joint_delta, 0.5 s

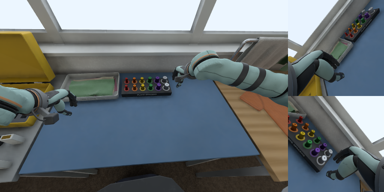R joints 70 74 -51 119 77 -86 89, 563 -234 116, 4 0 -100, 100 1 4, 36, tips 13 15 105, 18 64 105, 3 64 105. L joints 51 71 -22 142 95 -111 97, 442 207 147, 0 0 -100, -98 17 0, 23, tips 13 -22 105, 18 -57 105, 3 -57 105. Torso joints 150. Base. Head -8 38. Camera 210 -11 491, 60 -11 -79, -14 -99 4

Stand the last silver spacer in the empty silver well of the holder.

R434696560611587613407534t500483500i500516500m500516500 L500499499499500500500533t500516500i500483500m500484500 B500500500 E499500
